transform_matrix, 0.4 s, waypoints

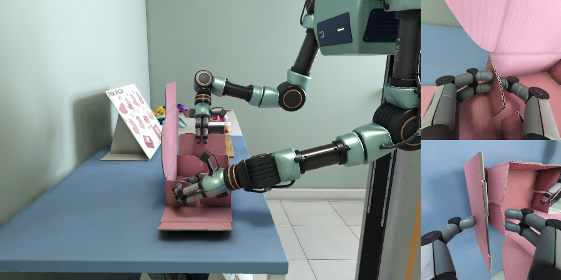R 469 -160 94, 1 50 -87, 0 87 50, 45, tips 0 -32 130, 12 30 131, -12 29 130. L 524 115 50, 87 -35 -35, -32 -94 14, 0, tips 0 12 130, 12 -5 127, -12 -6 130. Base. Camera 434 872 373, 1 -97 -24, -100 -1 0
right matrix: -1.000 -0.003 0.007 0.469 0.002 0.868 0.497 -0.160 -0.008 0.497 -0.868 0.094; gripper: 0.045; thumb: 0.000 -0.032 0.130; index: 0.012 0.030 0.131; middle: -0.012 0.029 0.130
left matrix: 0.374 -0.318 0.871 0.524 0.010 -0.938 -0.347 0.115 0.927 0.138 -0.348 0.050; gripper: 0.000; thumb: 0.000 0.012 0.130; index: 0.012 -0.005 0.127; middle: -0.012 -0.006 0.130
base: 0.000 0.000 0.000

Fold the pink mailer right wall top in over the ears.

right matrix: -1.000 0.003 0.003 0.471 0.004 0.775 0.631 -0.100 0.000 0.631 -0.775 0.129; gripper: 0.042; thumb: 0.000 -0.030 0.129
left matrix: 0.374 -0.330 0.867 0.521 0.005 -0.934 -0.358 0.111 0.927 0.138 -0.348 0.038; thumb: 0.000 -0.007 0.115; index: 0.012 0.009 0.121; middle: -0.012 0.011 0.120
